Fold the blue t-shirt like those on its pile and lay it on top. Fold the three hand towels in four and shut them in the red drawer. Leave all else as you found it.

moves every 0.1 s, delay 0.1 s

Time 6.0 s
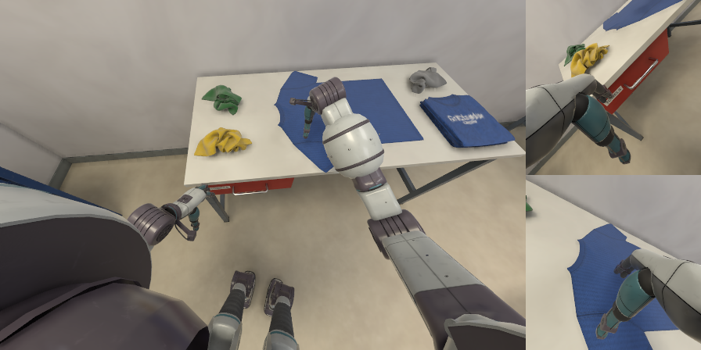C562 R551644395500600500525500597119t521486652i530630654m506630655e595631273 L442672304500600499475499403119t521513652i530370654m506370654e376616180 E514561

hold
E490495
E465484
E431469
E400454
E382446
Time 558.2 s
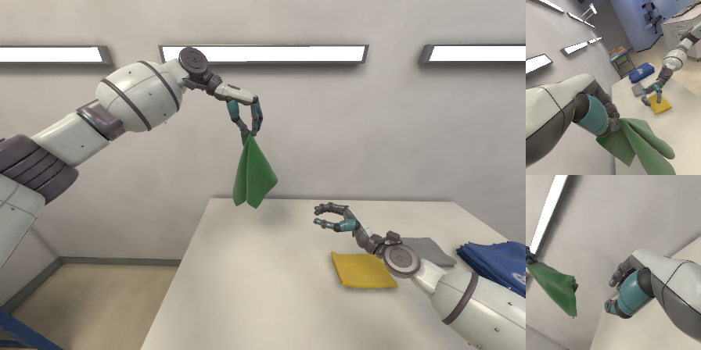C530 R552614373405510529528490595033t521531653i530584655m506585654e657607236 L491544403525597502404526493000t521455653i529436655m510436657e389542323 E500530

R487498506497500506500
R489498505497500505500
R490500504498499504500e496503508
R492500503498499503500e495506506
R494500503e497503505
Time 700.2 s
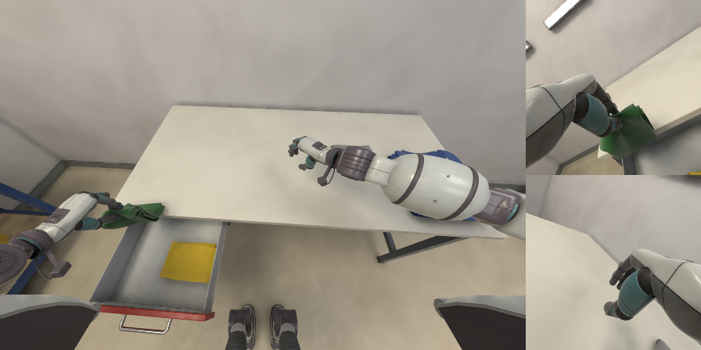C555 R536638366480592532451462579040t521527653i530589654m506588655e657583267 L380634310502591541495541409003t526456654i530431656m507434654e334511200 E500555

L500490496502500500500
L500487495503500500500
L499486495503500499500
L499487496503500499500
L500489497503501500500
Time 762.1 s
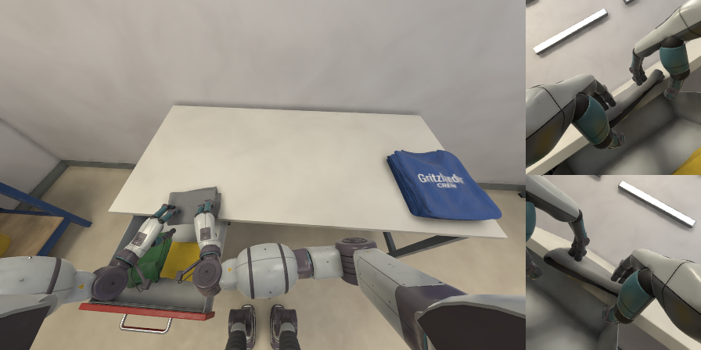C555 R446673320488576563485435575065t521515653i530600654m506601654e572647275 L410674315519576562477565427065t521484653i530399655m506399654e331558241 E500555

Lm500502500
Li500502500
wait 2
L500502500i500503500e499501496
Li500503501m500502501
L500502500
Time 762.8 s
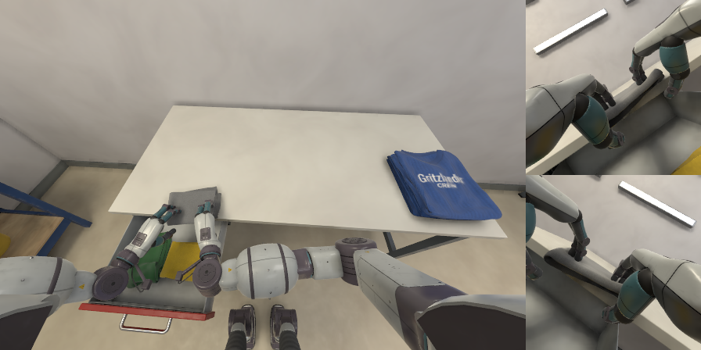C555 R446673319488576563485435575065t521515653i530600654m506601654e572647275 L410674315519576562477565427065t521484653i530399654m506399654e331559241 E500555

hold
Li500504500
Lm500502500
L500502502
Rm500498500 L500502503m500502499
Ri500500501 L500502505
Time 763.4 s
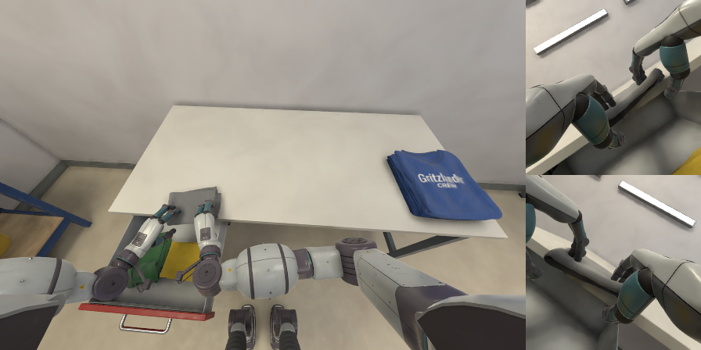C555 R446673319488576563485435575065t521515653i530601654m506601654e572647275 L410674315519576562478565428064t521484653i530400655m506400655e331559240 E500555

L500502508e500502498
L500502510e500503498
L500502509e500502499
L501502509i499501499e500502500
Ri500499499 L500502508e500501500
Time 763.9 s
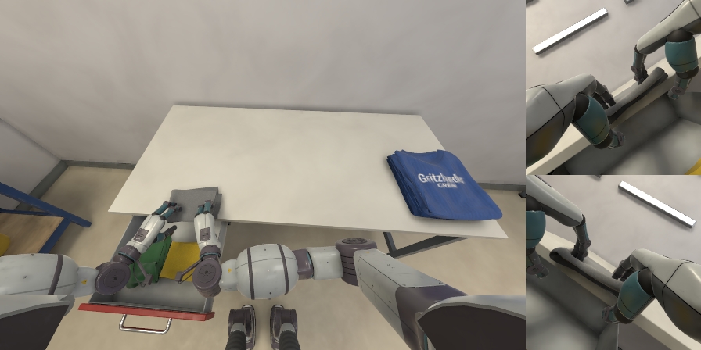C555 R446673319488576563485435575065t521515653i530601655m506600654e572647275 L410674319519576562477565428063t521484653i530401655m506400654e331560240 E500555

L500503505i499500500m500501501e500502500
hold
Rm501500500 Lm500500501
Li501501500
Lm500501500
R499500500t500504500i500496500m500496500 L500501501t500496500i501504500m500504500
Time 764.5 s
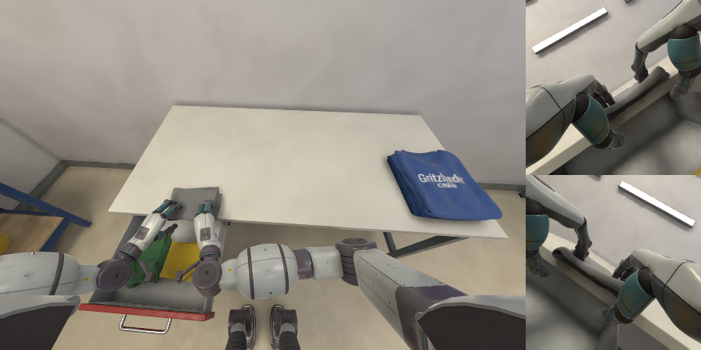C555 R446673319488576563485435575065t521515653i530601654m506600654e572647275 L410674320519576562477565428064t521484653i530400654m506399655e331560239 E500555

R499499499t500505500i500495500m499495500 Lt500495500i500505500m500506499
R499499499t500505500i500495500m499495500 L501500500t500495500
R499499498t500504500i500495500m500495500 L501500499t500496500i500505500m500505500
R499498498t500504500i500495500m500495500 L500500498t500496500i500505500m500500501
R499498498i500495500m500495500e499499502 L500499498i500505500m500499500
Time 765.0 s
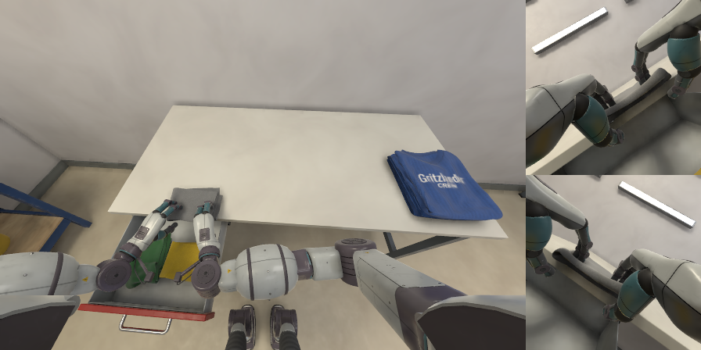C555 R446672318488576563485435575054t522521653i530596655m506595655e572647275 L411673320519576562478565428056t522479653i530403655m506402655e331560239 E500555

R499498498t500503500i500495500m500495500e499498502 L501499498t500497500i500505500
R499498498t500503500i500495500m500494500e499499501 L501499498t500497500i500505500
R499499498t500504500i500495500m500494500 L500499498t500497500i500505500
R499499498t500504500i500495500m500494500 L500499498t500497500i500505500
R499498498t500504500i500494500m500494499 L500498498i500506500
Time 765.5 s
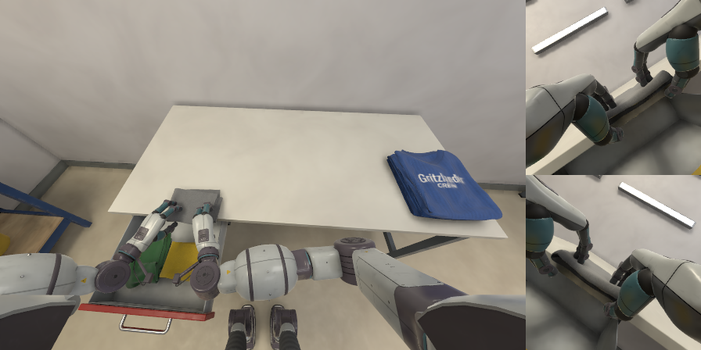C555 R445671317488576563485435575042t522526653i530589655m506589655e571647275 L411673319519576562478565427050t522474653i530406655m506401655e330559238 E500555

R499498498t500504500i500494500m500494499 L500498498t499497500i500506500
R499498499t500504500i500494500m500494500 L501498499i500506500
R499499499t500504500i500493500m500495500 L501499499t500497500i500507499
R500499498t499504500i500493500m500494500 L501499499t500497500i500507499
R500498498t499504500i500493499m500494499 L500498498i500507499
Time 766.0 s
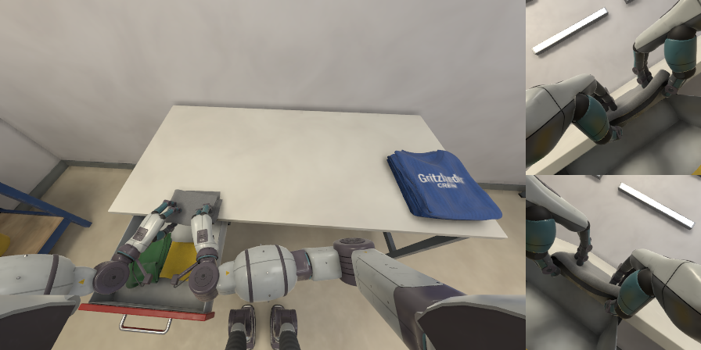C555 R445670317488576563485435575030t522531653i530582655m506581655e571647275 L411672318519576562478565427043t521471653i530413655m506401654e330558237 E500555

R499498498t500505500i500492499m500494499 L500498498t500497500
R499498498t500505500i500493500m500494500 L501498498t500497500i500505500
R499498499t500505500i500494500m500495500 L501498500t500497500i500504500
R499498501t500506500i500493499m500495500 L501497501t500497500i500505500
R499498502t500506500i500491499m500494500 L500497502t500497500i500506500
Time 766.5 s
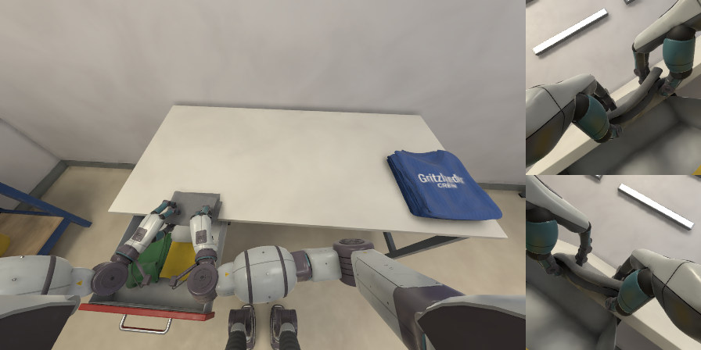C555 R445668316488576563485435575017t522536654i530574656m506574655e570647275 L411670318519576562477565427036t522467653i530419655m506401654e330558236 E500555

R500498503t500507499m500494499 L500498502t500497500
R500498502t500503499i500497499m500493499 L500498502t500497500i500506500
Ri500499499m500493499 Lt500497500i500507500
Lt500496500i500507499
Rt499504499i500497499m501498499 Li500508499
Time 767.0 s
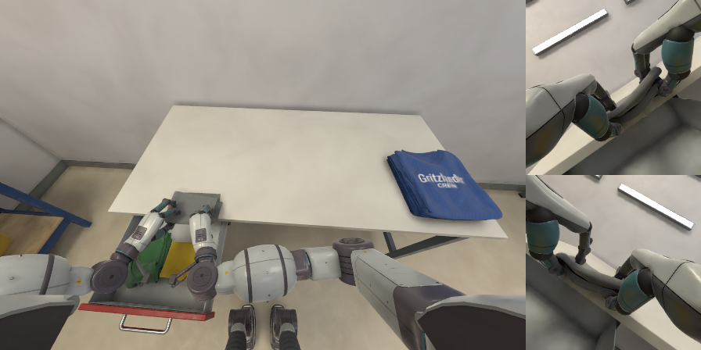C555 R444667317488576563485436575012t522537654i530571655m505568656e570647275 L412669318519576562477565427030t522464653i530426656m506401654e330557236 E500555

Rt500518495i499488496m501495497 L500501500t499495500i500508499
Rt502530490i499480492m501490495 Li500503499
Rt504539484i499475489m501487493 Lt499494499
Rt504537485 Lt500497499i500506499
Lt501485495i500515495m500505499
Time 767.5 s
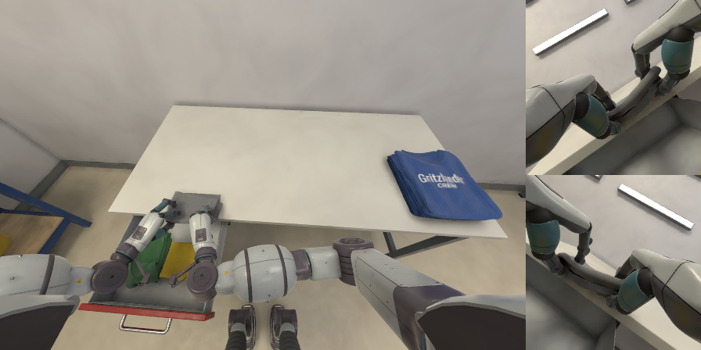C555 R444667317488576563485435575005t522541653i529568654m506567654e570647275 L412669318519576562478565427027t522461654i530427656m506401654e330557236 E500555

Ri500476489m501487494 Lt503473490i499523491m500510498
Rt504536485 Lt504464485i499528488m500512498
Ri500475489 Lm500508498
Lt504467486i500528488m500505499
Rt504537485 Lt505467486i502529488
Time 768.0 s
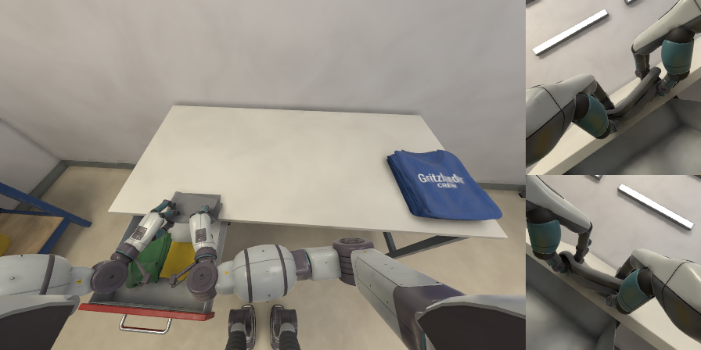C555 R444667317488576563485435575005t522541653i530568655m507567655e570647275 L412669318519576562478565427014t520456652i526430655m506413652e330557236 E500555

Rm500486493 Lt505466486i502530488m500502500
Rt503537484 Li500531487m500502500
Lt504465485i499532487m500503500
Li499530488
L500500501t503472489i499525490m500502500
